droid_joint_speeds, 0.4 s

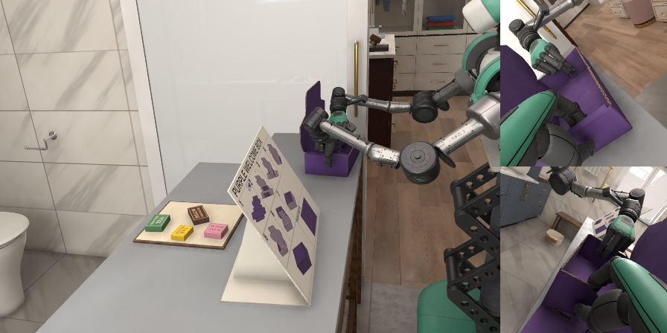R joints 48 21 -17 65 88 -100 -72, 520 -134 36, -18 36 -92, -3 93 37, 0, tips 14 40 123, 19 52 125, 7 53 124, -11 43 56, -22 43 50. L joints 57 24 -38 75 82 -87 -63, 542 74 46, 1 -10 -100, 7 99 -10, 6, tips 16 -36 122, 23 -56 123, 6 -56 122, -11 -44 55, -22 -42 51. Torso joints 243. Base. Camera 299 1531 645, 32 -87 -38, -95 -31 -8

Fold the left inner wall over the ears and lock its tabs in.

[0.00, 0.00, 0.00, 0.00, 0.00, 0.00, 0.00, 1.00, 0.000, 0.000, 0.000, 0.001, -0.002, -0.001, 0.001, -0.003, -0.003, 0.000, 0.000, 0.000, 0.000, 0.000, 0.000, 0.00, 0.00, 0.00, 0.00, 0.00, 0.00, 0.00, 1.00, -0.002, 0.012, 0.004, -0.001, -0.003, 0.001, 0.000, -0.006, 0.002, 0.000, 0.000, 0.000, 0.000, 0.000, 0.000, 0.000, 0.000, 0.000, 0.000]
